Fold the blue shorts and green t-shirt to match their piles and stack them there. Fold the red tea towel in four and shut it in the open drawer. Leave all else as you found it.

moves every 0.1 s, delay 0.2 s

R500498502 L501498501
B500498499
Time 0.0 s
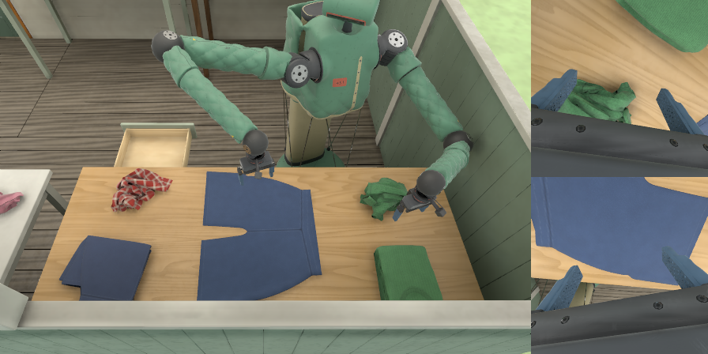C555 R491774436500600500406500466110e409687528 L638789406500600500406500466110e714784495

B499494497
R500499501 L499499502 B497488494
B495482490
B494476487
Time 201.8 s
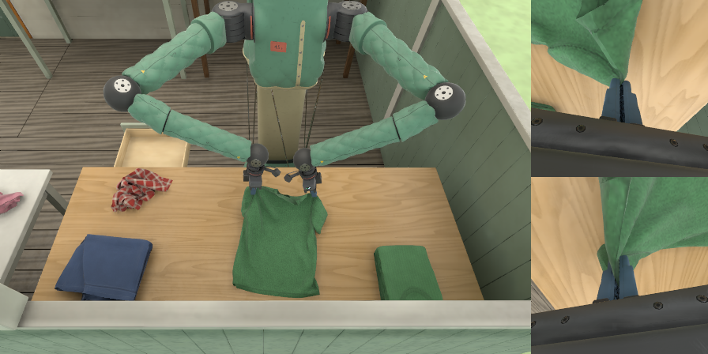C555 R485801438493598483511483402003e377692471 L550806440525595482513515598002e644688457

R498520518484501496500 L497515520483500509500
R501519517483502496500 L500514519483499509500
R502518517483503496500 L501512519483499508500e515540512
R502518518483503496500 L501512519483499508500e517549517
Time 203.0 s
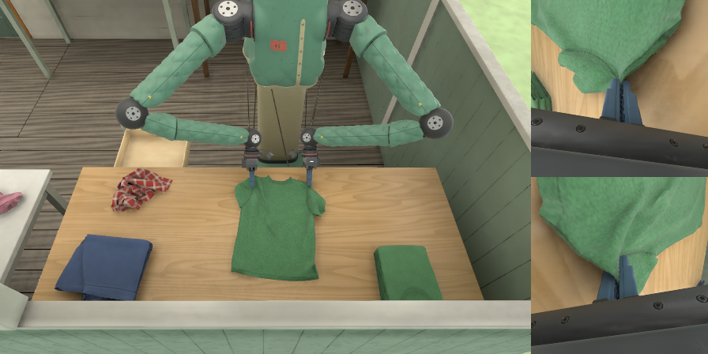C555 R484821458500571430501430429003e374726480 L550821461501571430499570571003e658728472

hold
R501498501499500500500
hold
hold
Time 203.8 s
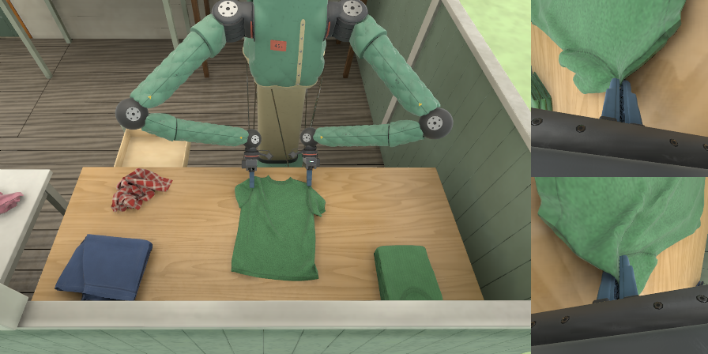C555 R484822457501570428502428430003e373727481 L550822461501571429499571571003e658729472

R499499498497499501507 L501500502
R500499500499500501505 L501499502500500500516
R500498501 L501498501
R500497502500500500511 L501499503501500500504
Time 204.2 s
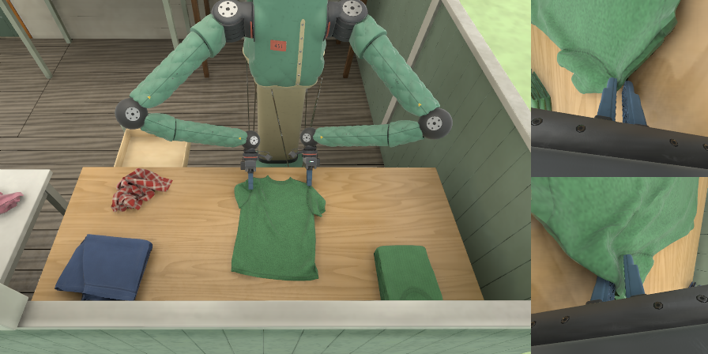C555 R483822456501567426504426433010e372727482 L550822461501570429499571570017e659729473

R500498507 L501498505
R500498512501500500503 L500498508500500500503
R501496517502500500500 L500497511
R501494521502500500500e496506507 L500496513e504508506
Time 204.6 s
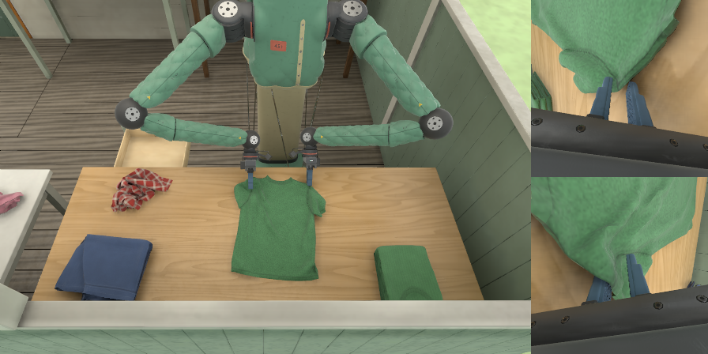C555 R483821457501567426504426433022e372728482 L550821462501570429499571570023e659729473

R501492522e495506508 L501494513e505507507
R501491522501500500504 L501493512500500500504
R501490517502500500500 L500493510501500500500
R500489512504500500506 L501492508503500500506
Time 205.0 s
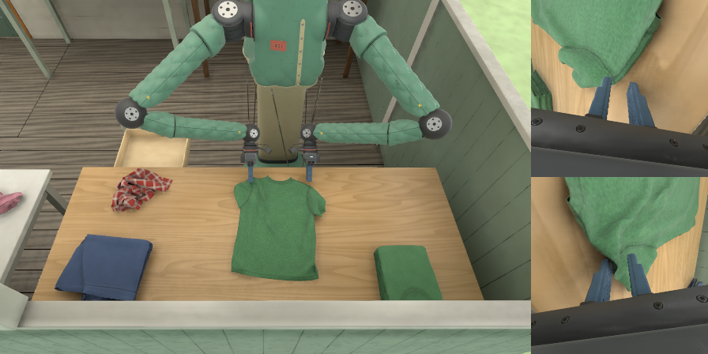C555 R483818466501569427504427431027e370730486 L550819467501570429499571570027e660732475

R497486506509500500500 L503488504508500500500
R494482504514501500507 L507483503513500500507
R490476502516501500500e484465504 L511475502515500500500e520464503
R487470501517501499507e481459507 L515469501516500500507e523456506
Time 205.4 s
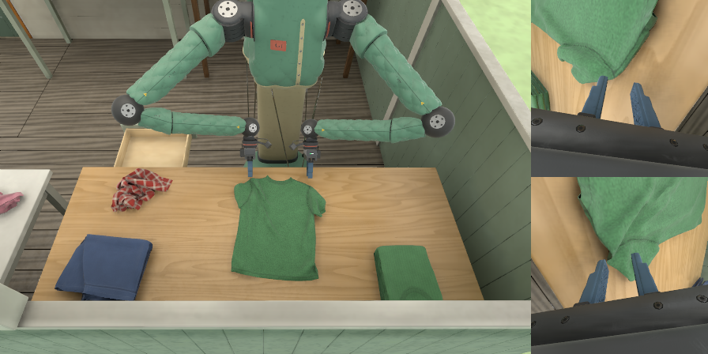C555 R481813469500577437504437423040e366724487 L551815469501578437499563578040e664727476

R484464499517501499500e478455513 L518461499517500500500
R482462497516502499503e478456516 L520459498516500500503
R484466495514501500500 L517463497513500500500
R489475495510501500500 L513474498509500500500
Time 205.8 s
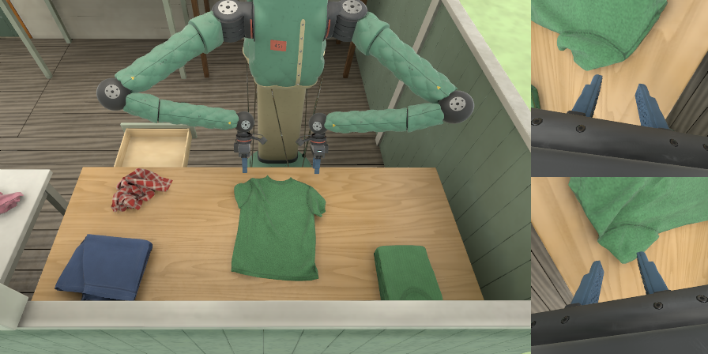C555 R475799469500590457501457410050e357706493 L558800469501591458499542591050e675707480

R494486497 L507485499505500500500
R498494499502500500500 L503494500
hold
hold
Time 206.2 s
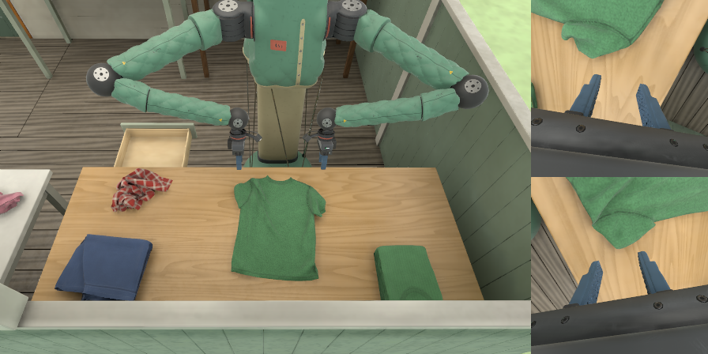C555 R471793467500594466501466406050e353700496 L561793468500594466499534594050e680700483

hold
hold
R500500502
R500500501 L500499501
hold
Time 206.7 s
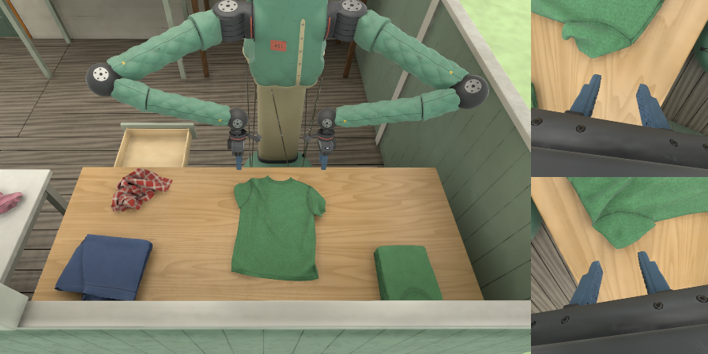C555 R471793467500594466501466406050e353700496 L561793468501594465499535594050e680700483

hold
hold
R500500501501503499500 L493499492501503500500
R500500500501506499497 L484499482502507499497
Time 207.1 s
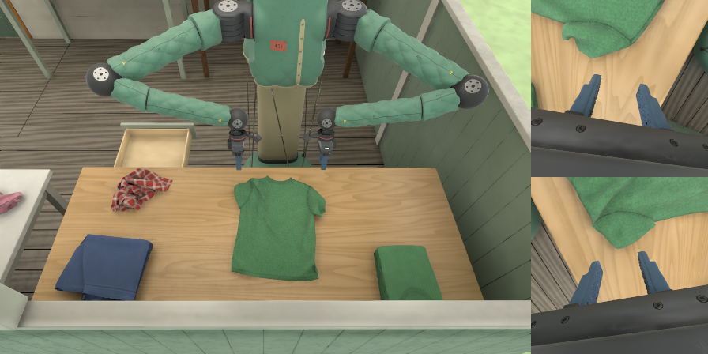C555 R471793467500594466501466406050e353700496 L561793468501594465499535594050e679700483

R499501498502510498500 L474500470503510497500
R499503497503512497500 L467501463504513497497e466487469
R498504498504513497500 L464501460504515497500e461484468
R499503498503513497496 L466500461504515497497e462488472
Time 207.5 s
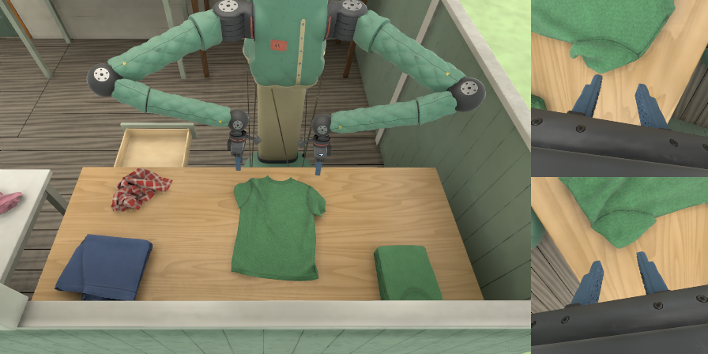C555 R471794466499595469487469406047e353701496 L551793456499595470514530594045e669696473

R500503499503514496500 L466500462504515497500e460490473
R500504498503514496500 L466500463504515497500e461493475
R499503498504514497500 L467500464504515497500
R499504498504513497496 L468502465504515497496
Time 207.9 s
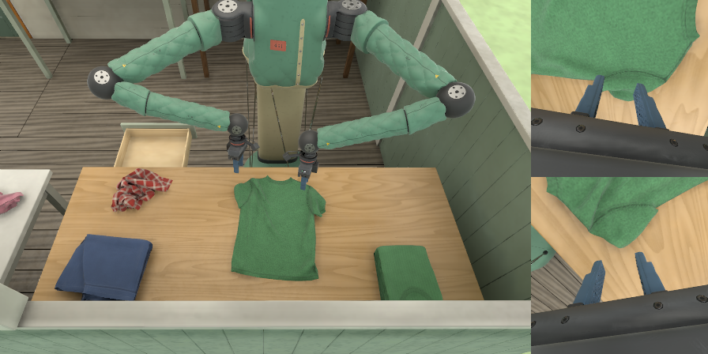C555 R470796464498597475467475409043e353703496 L536794439498597477536523591042e653691462

R500504497503513497500 L468502466504515497500
R500505497503513497500 L469502467504515497500
R500505497503513497500e502502497 L468502466504515497500
R499505497503513497496 L469503468504515497495
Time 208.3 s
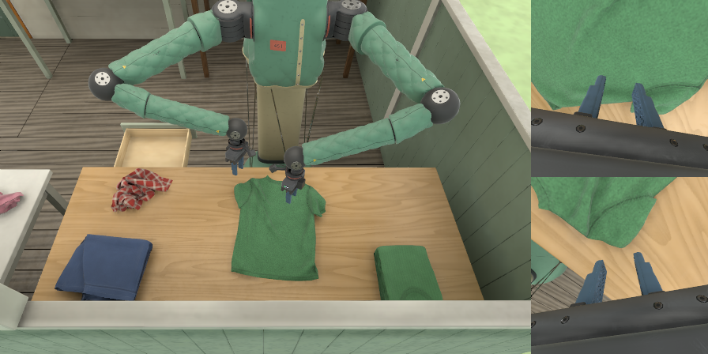C555 R470798463498598480449482416039e353705497 L522796423498599484556514581038e637690454

R499505496503514497500 L469503469504516497500e455505485
R499505497504514496500 L471503470503515497500
R499505497504515496500 L471503470502515498500
R499506497503516497500 L471504471502515498500
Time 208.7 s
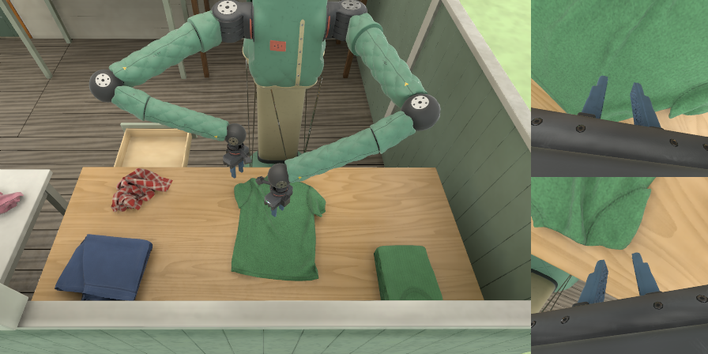C555 R469801461500599486432489428035e353707497 L509798409500600491574506567033e620691448

R500506497503517497500 L472506472502516498500
R500506496503517496500e501504500 L471507472502516498500
R499508495504517496500 L472508473501515499500
R498508496504518497500 L472510474501516499500
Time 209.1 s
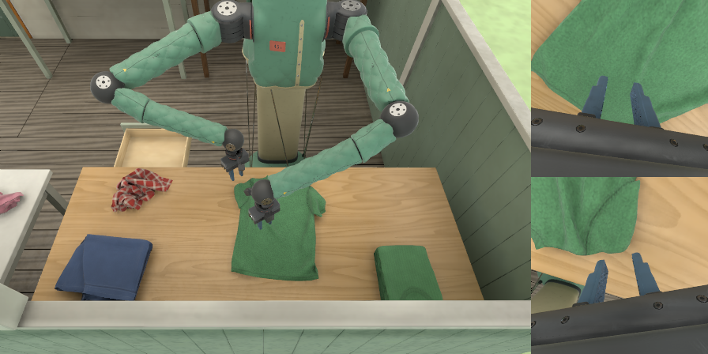C555 R468804459502600491416497446035e353709498 L496801396502600495587501548033e603696444

R498509496503518497500 L472512474502516498500e449521499
R499508495503517496500 L473512475502515498500
R498509495504517496500 L472513475501516498500
R498509495504517497500 L474514477501516498500
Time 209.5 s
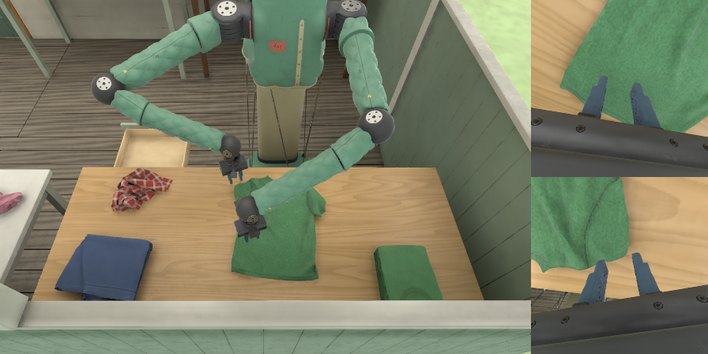C555 R467809456506600495405504470035e353712500 L483806384503600498596497527033e585703443

R499509494503518497500 L474515478501516499500
R499509495503517497500 L476515478501515499500
R499507496502514497500 L481512483501512499500
R500505497502510498500e501503499 L487507490500509499500
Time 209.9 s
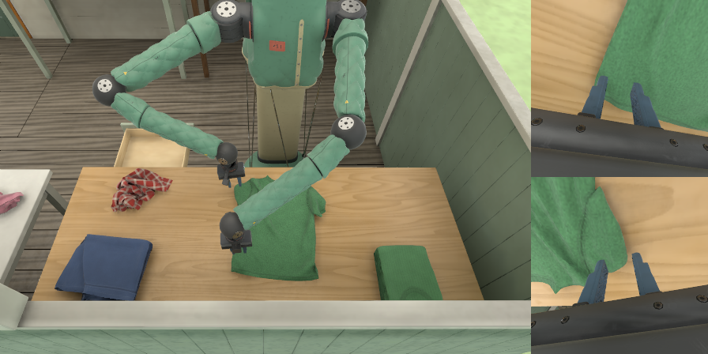C555 R466813454510600499401510496035e352715501 L472813374505600500600495504033e565713446

R501502499501505499500e502501497 L494503495499505499500
hold
hold
hold
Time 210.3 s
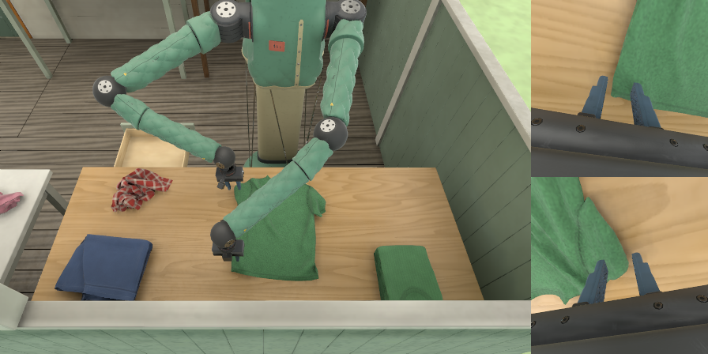C555 R465815452512599500401512505035e352716501 L468816370507600500600493495033e557716448

hold
R500499501
R501502501 L502501501
R503508500 L503507500
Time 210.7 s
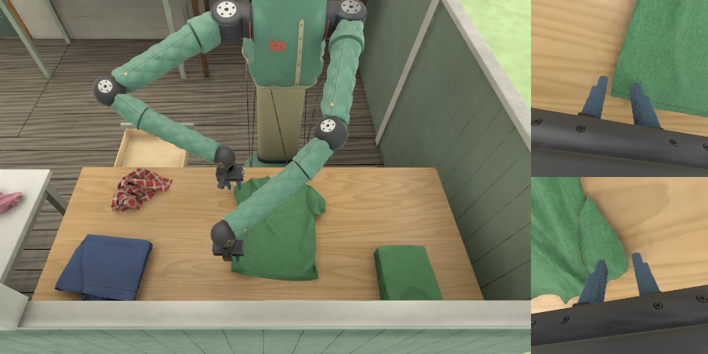C555 R465815452512599500401512505035e352716501 L468816370507600499600493495033e557716448

R504513499 L504513500
R504516499 L503516500500500499500e473518511
R503515500 L503514500
R501513501 L502511501
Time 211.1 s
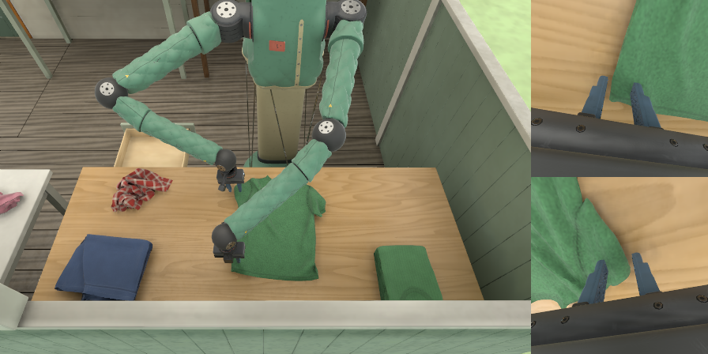C555 R466821452512599500401512505035e354718500 L469821370507600500600493495033e554719449

R501508501 L502507502
R502504502 L501503502
hold
hold
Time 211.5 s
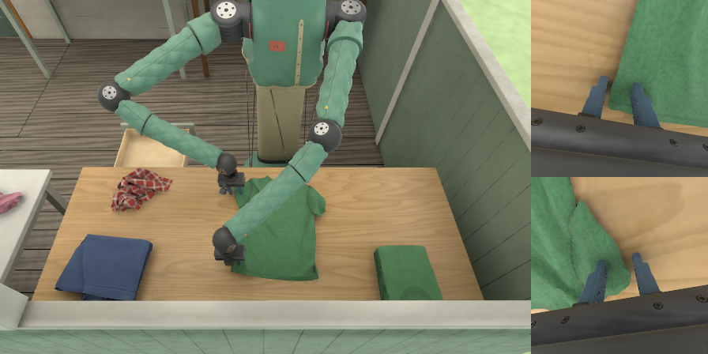C555 R466824452512599499401512505035e355720499 L469825369507600500600493495033e553722450

hold
R503501501500500498494 L503501502500500499496
R504501501500500497488 L504501502500500498490
R505502501500500496500 L505501502
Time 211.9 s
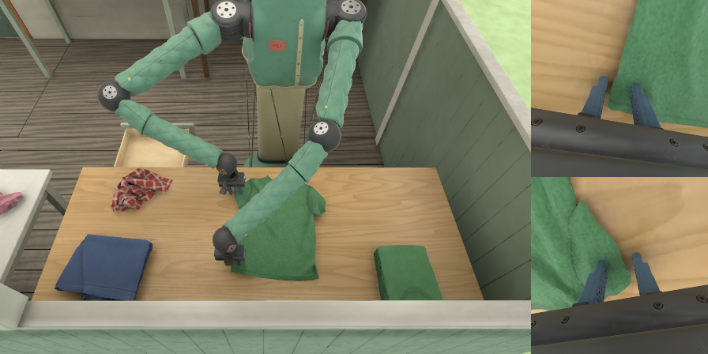C555 R467824452512599499401512505036e355720500 L469825369507600500600493495033e552722450

R506502501500500496490 L507501501500500497493
R507501501500500495500 L508501501500500496500
R507501501500500494492 L508501501499500496493
R506502501499500493500 L509501501499500495500
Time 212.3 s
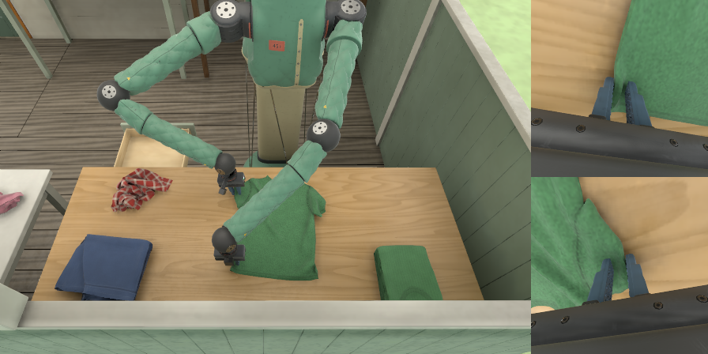C555 R468824452517599499402517505019e354721501 L469825370510599500599490495018e551722451

R505501501499500492496e496500506 L509501501500500494495
R505501501500500492500 L508501501500500491500
R504501501500500493500 L507500501499500490500
L507501501499500493500
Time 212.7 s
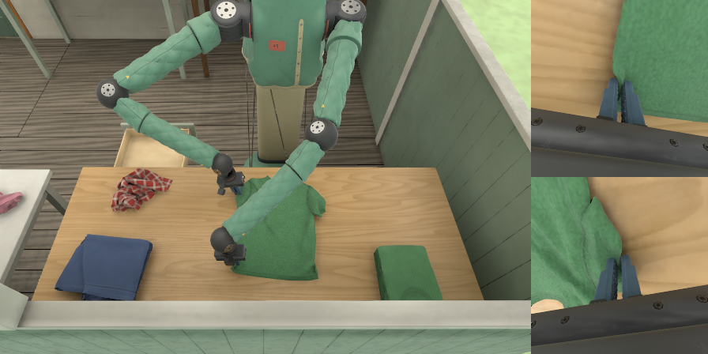C555 R470824452527596499404527505007e352720504 L471825370518598499598482495007e548722452

L507501501500500496500
R504501501500500500495
hold
hold
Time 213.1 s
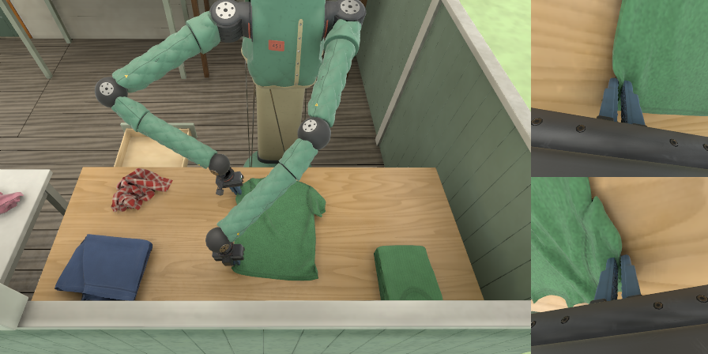C555 R470824452530595499405530505003e351721505 L472824369523597499597477495007e544722453

hold
hold
hold
R502496501500500503500 L506499501500500502500
R504491501501500507500 L506495501500500506500
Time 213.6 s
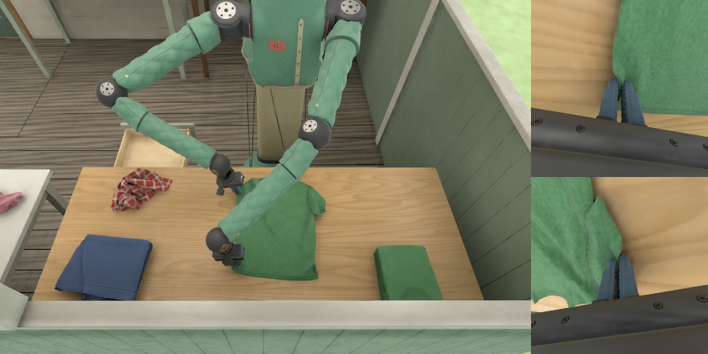C555 R470824451531595498405531505003e351721505 L472824369523597499597477495007e544722453

R507485501501500512500 L508490501500500510495
R509481501501500515500 L507485502500500513500e526496492
R511481502501500516500 L508483502501500514500e528497494
R513482501500499515500 L508484501501500514500e527502496
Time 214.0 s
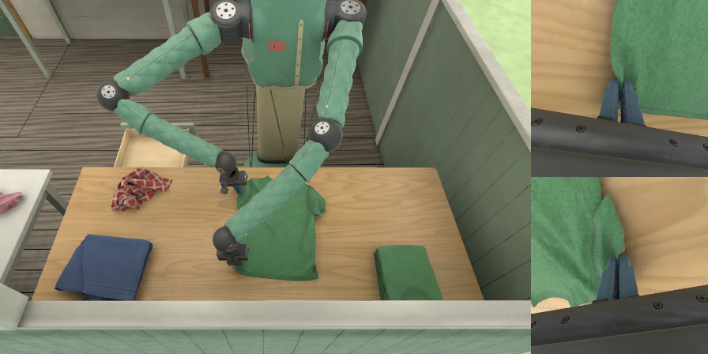C555 R472819451516599500401516505003e356719497 L475822369510599499599490495003e559718448

R516485501501499514500 L510487501501500514500e528507497
R518487500501500514500 L511489501501500513500
R519490500501500513500 L512490501501500513500
R520491500501500513500 L513492501501500512500
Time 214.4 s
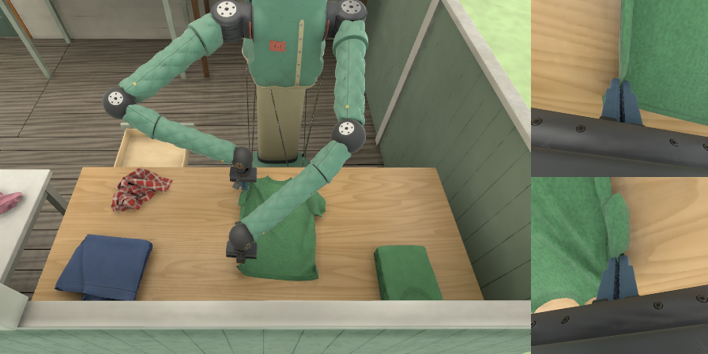C555 R478813451495600500400495505003e367718484 L478817369491600500599509495003e575717446

R521493501501500513500 L514494500501500512500
R522495500500500513500e540501467 L514495501501500512500
R521498500500500512500e542501469 L514496501500500512500
R521498500501500512500 L514497501500500512500
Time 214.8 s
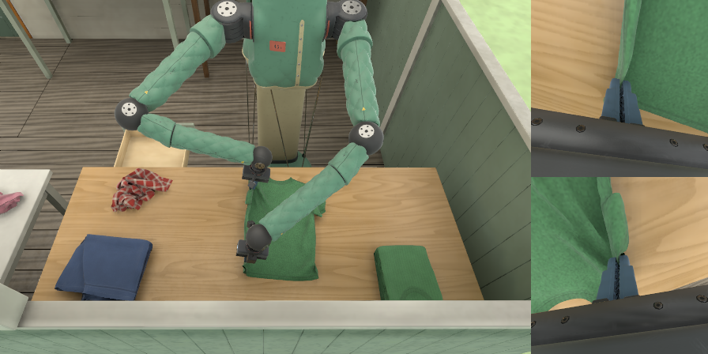C555 R487811451477597501403477505003e382719471 L484815369474596502596526495003e591720446

R521500501501500513500 L514498501501500512500
R521500500501500513500 L514499501501500512500e517521508
R520504500501500513500 L513502501501500512500e514523509
R519506500500500513500 L512503500500500513500e512526510
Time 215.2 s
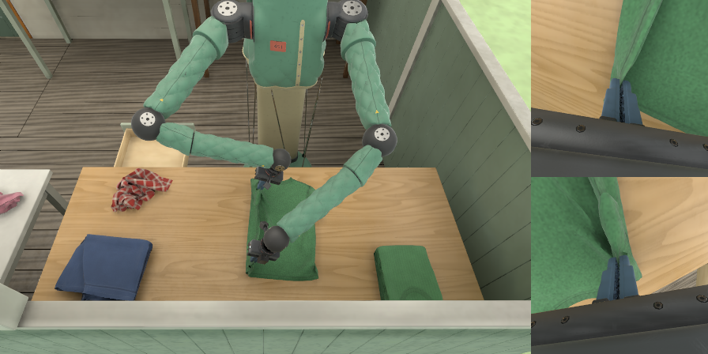C555 R496811451459591503409459504003e400720459 L489815369458591502590543495003e603726449

R518509501500500514500e550500478 L511506501501500513500
R516510501501500514500e553491477 L510505501501500513500
R512509500501500512500e546491482 L508506501501500511500
R508506500500500508500e533495489 L505504501500500509500
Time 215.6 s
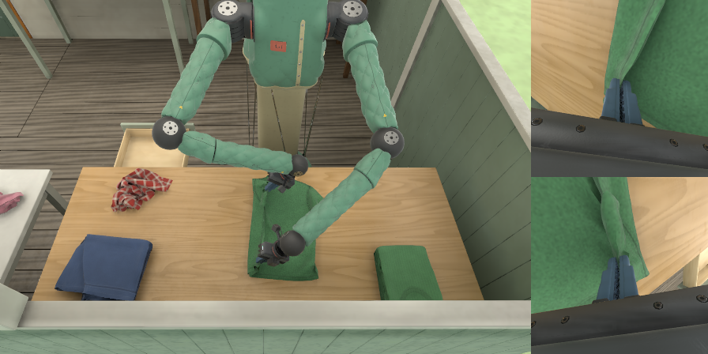C555 R503815450442581503419442504003e420719451 L494817369442581503581559496003e612735454

R504503501500500504500e519498494 L502501501
hold
hold
hold
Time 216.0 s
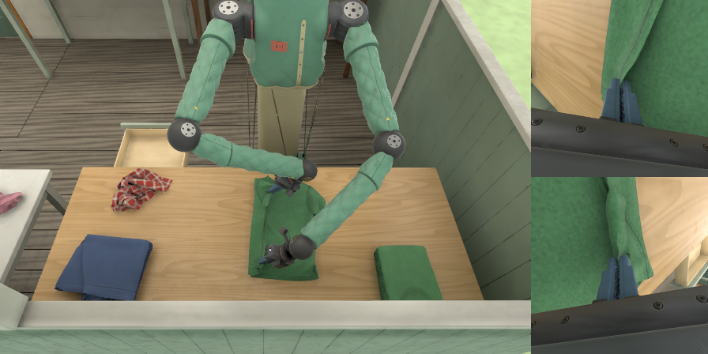C555 R506817450436576504424435504003e429717448 L496819368435576503576565496003e614740456

hold
L500499501
R500499501
R499500500 L499498502
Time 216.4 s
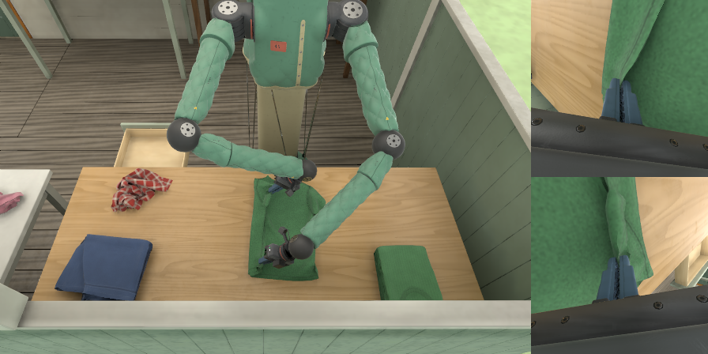C555 R505817450436577504424436504003e429717448 L495819369435576503576565496003e614740456

hold
hold
hold
R502499502500500502500e510498497 L502499501500500502500
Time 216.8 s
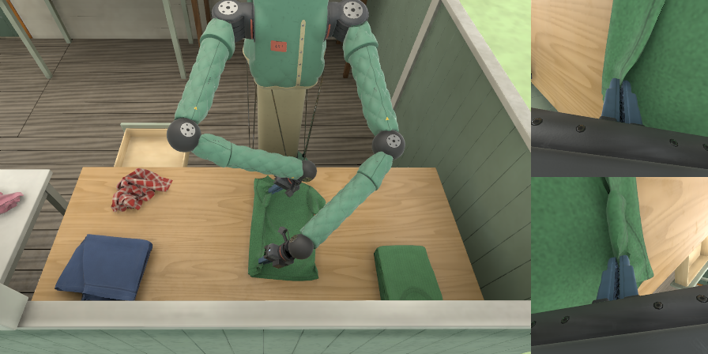C555 R505818450436577504424436504003e429717448 L495819369435576503576565496003e614740456

R505501501500500503500e518494494 L504500501500500503500
R508502500500500504500e524494493 L507502501500499504500
R510503500500500505500e528496493 L508502501500499505500
R509503501500500506500 L509502501500500506500
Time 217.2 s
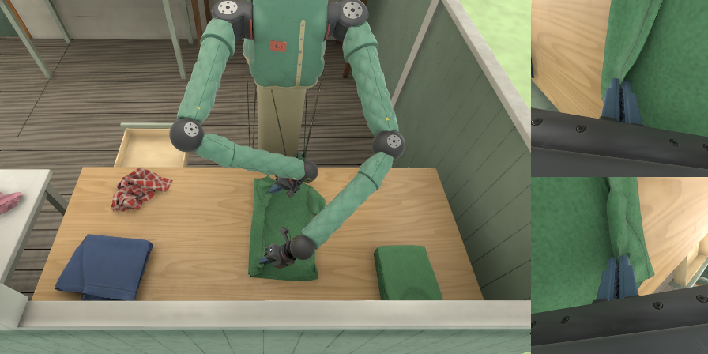C555 R507819450433574504426433504003e434715446 L496819369433574503574567496003e616742458

R509504501500500506500 L508502500500500506500
R509504501501500506500e526505497 L508503501501500506500
R508504500500500506500e529499496 L507502501500500505500
R507502500500500504500e527495496 L506501501500500504500
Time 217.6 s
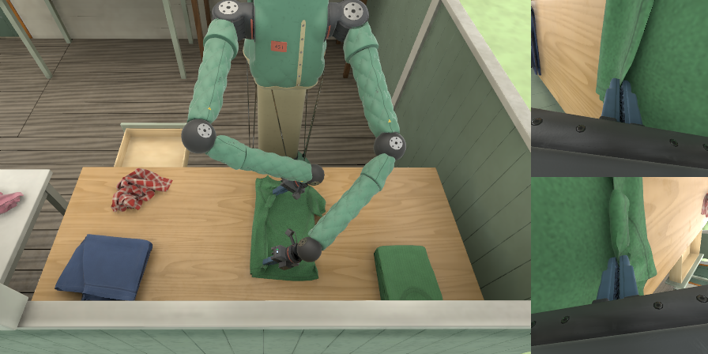C555 R511821450427568504432427503003e445715444 L500821368427568504568574497003e618747461

R505502501500500503500e522495497 L503500501500500503500
L501499501
hold
hold
